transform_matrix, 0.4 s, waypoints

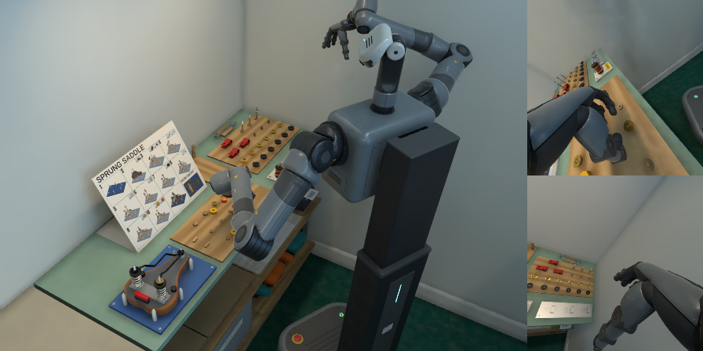R 551 -254 501, 0 0 -100, 100 0 0, 96, tips 17 -13 122, 29 106 123, 6 107 125, -18 107 121. L 399 241 39, -1 0 -100, -48 88 1, 19, tips 17 -21 107, 26 -71 109, 6 -44 75, -13 -40 66. Base. Camera -789 953 1287, 65 -44 -62, -54 -84 3
right matrix: 0.001 1.000 -0.001 0.551 1.000 -0.001 0.001 -0.254 0.001 -0.001 -1.000 0.501; gripper: 0.096; thumb: 0.017 -0.013 0.122; index: 0.029 0.106 0.123; middle: 0.006 0.107 0.125; ring: -0.018 0.107 0.121
left matrix: -0.875 -0.483 -0.012 0.399 -0.483 0.875 0.000 0.241 0.010 0.006 -1.000 0.039; gripper: 0.019; thumb: 0.017 -0.021 0.107; index: 0.026 -0.071 0.109; middle: 0.006 -0.044 0.075; ring: -0.013 -0.040 0.066
base: 0.000 0.000 0.000

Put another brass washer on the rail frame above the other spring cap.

right matrix: 0.001 1.000 0.000 0.551 1.000 -0.001 0.001 -0.253 0.001 0.000 -1.000 0.501
left matrix: -0.875 -0.483 -0.006 0.387 -0.483 0.875 -0.005 0.234 0.008 -0.002 -1.000 0.017; middle: 0.006 -0.044 0.074
